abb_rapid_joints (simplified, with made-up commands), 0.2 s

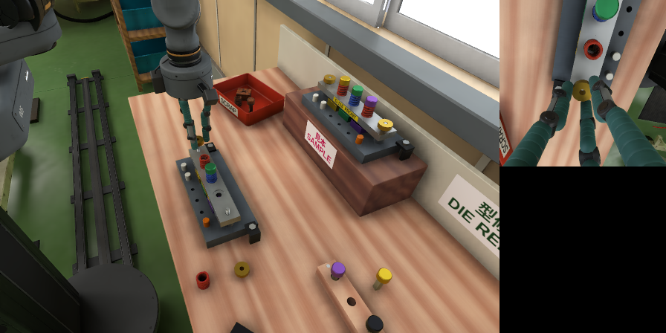R joints -27 41 38 138 2 5 -164, 451 9 102, 1 0 -100, -56 -83 -1, 27. Torso joints 864. Base. Camera 336 -571 580, 28 65 -70, 92 -39 1
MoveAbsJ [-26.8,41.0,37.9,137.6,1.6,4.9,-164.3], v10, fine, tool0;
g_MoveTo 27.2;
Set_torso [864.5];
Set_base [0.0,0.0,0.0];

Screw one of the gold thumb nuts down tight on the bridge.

MoveAbsJ [-29.0,43.8,38.8,136.7,-5.1,5.0,-149.7], v60, fine, tool0;
g_MoveTo 20.1;
Set_base [0.0,0.1,0.0];
